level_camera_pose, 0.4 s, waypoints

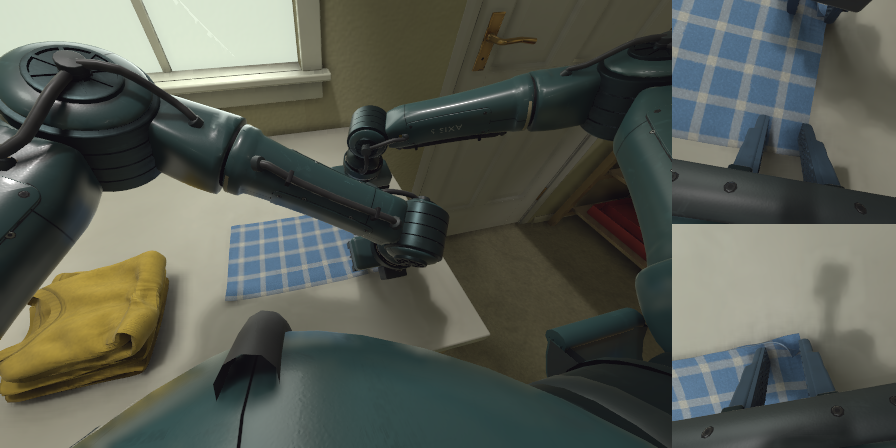R 40 409 411, -5 98 20, 97 0 24, 32. L 68 407 277, -11 89 45, 97 0 23, 32. Base. Head -14 49. Camera 1228, 0 75 66, 100 0 0
R510602353495598520597500524032 L517602319489589545597500523032 B500500500 E500500

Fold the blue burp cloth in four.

R510603353 E499500
